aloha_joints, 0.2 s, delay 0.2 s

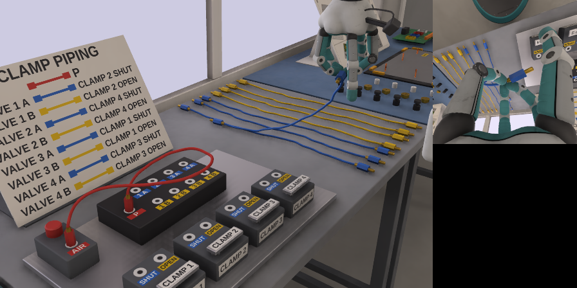R joints 1 -1 139 -5 41 -16, 397 -18 246, 2 -6 -100, 94 33 0, 2, tips 0 -8 133, 89 -29 145, 5 8 133, -6 7 133, -89 -29 145. Torso joints 802. Base. Camera -2 843 558, 57 -69 -45, -77 -64 -1
[0.010, -0.022, 2.432, -0.093, 0.710, -0.279, 0.01, 0.000, -0.008, 0.133, 0.089, -0.029, 0.145, 0.005, 0.008, 0.133, -0.006, 0.007, 0.133, -0.089, -0.029, 0.145, 0.802, 0.000, 0.000, 0.000]

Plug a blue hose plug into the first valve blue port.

[-0.132, -0.070, 2.285, -0.147, 0.974, 0.399, 0.00, 0.000, 0.002, 0.124, 0.089, -0.029, 0.145, -0.001, -0.001, 0.125, 0.001, -0.001, 0.125, -0.089, -0.029, 0.145, 0.802, 0.000, 0.000, 0.000]
